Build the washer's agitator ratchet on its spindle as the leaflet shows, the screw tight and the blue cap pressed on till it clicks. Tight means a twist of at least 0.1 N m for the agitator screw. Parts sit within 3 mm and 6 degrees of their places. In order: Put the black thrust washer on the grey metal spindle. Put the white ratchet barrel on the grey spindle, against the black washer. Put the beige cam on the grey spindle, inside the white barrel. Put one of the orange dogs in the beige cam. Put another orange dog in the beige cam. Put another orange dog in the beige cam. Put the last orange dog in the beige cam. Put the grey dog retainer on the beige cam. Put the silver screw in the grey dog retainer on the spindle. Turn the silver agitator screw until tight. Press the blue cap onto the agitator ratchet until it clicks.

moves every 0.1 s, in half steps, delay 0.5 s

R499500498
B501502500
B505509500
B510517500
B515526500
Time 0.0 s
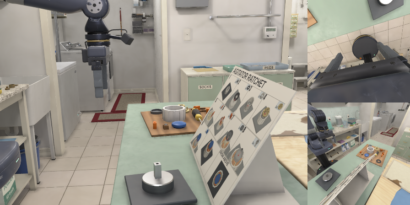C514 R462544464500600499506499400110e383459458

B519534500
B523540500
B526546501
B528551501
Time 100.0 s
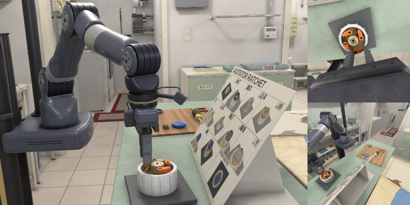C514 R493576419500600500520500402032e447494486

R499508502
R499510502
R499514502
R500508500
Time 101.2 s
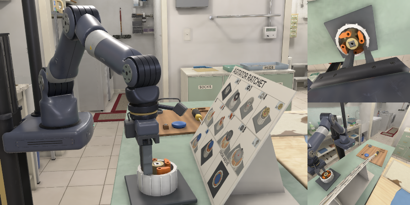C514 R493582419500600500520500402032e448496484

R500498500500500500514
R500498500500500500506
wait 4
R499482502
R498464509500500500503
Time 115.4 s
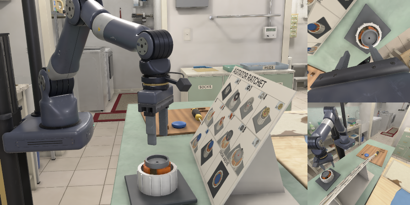C514 R501568437500600500461500408061e448484497

R512498630500478500495
R512498630502478499500
R511500628502478499494
R511500628502476499500
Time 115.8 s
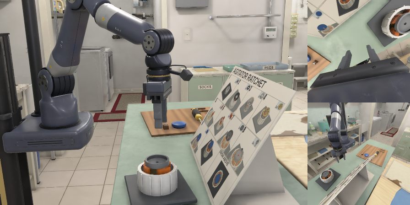C514 R503568466501600500478500403050e445472514

R511500628502476499495
R512504626502478499500
R513514619502480499500
R507542586502486501500
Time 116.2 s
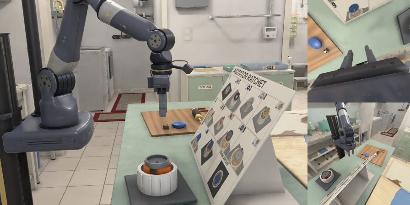C514 R506569494500600499494499400039e442467527

R505566544502492499500
R503568516502496499500
R499552502
R498528499
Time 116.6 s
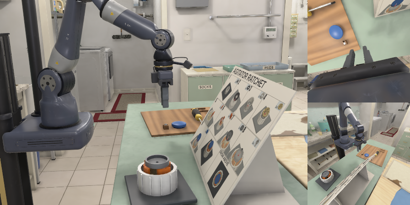C514 R508569522500600499512499401028e440464538

hold
hold
hold
R500500500
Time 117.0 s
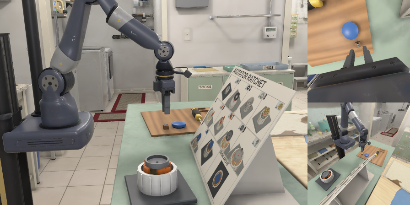C514 R510581534500600500520500402028e447467541

hold
hold
hold
hold
hold
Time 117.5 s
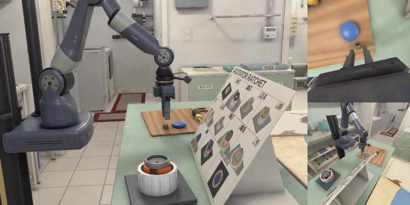C514 R510585534500600500520500402028e449468541

hold
R499500496
hold
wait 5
R495512504500502500497
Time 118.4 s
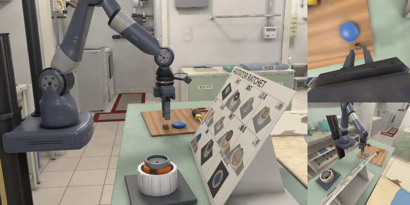C514 R510585534500600500520500402028e449468541

R493524506500504500491
R495530504
R496528501
R496518501
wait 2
R499498498
hold
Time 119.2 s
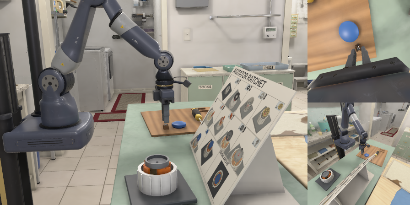C514 R509589535500600500518500402019e451470541

hold
R498500501500500500482
hold
hold
hold
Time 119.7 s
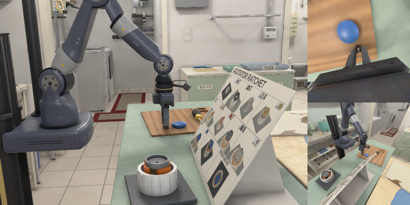C514 R509592535500600500518500402019e453471541

hold
hold
R499478498
R499454498
R500424500
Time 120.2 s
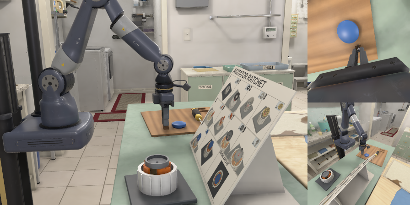C514 R509592535500600500518500402010e453471541

R499404496500498500500
R496402478498490501500
R495414454498480501500
R493450421500466500500
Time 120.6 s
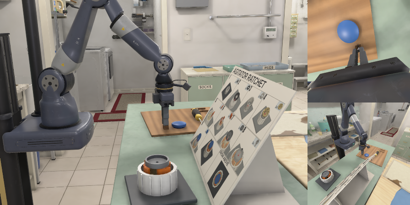C514 R509590535500600500518500402010e452470541

R490482390500452500500
R488500376500446500500
R490502374498446501500
R489502372498444501500
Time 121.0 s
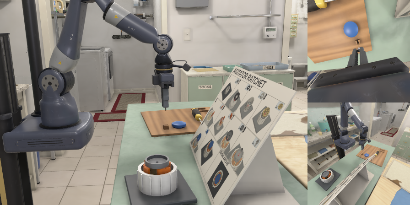C514 R509571533500600500521499402010e440464542

R488502374498444501500
R488502374498444499500
R487502372498444499500
R487502372498444499500
